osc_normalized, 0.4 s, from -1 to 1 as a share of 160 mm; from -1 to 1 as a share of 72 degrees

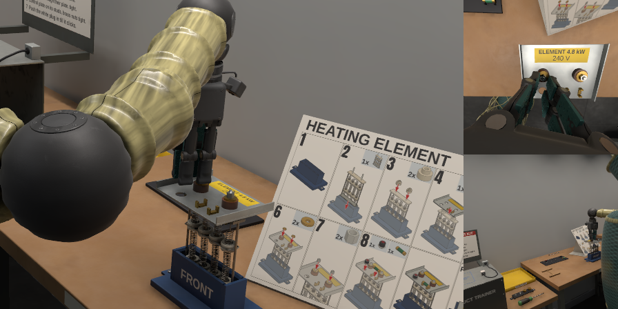R 701 -282 216, 0 2 -100, -12 -99 -2, 16. Camera 169 -1254 646, 49 80 -34, 86 -50 9

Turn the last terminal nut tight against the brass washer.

[0.031, -0.081, -0.003, 0.003, -0.006, 0.583, 0.71]
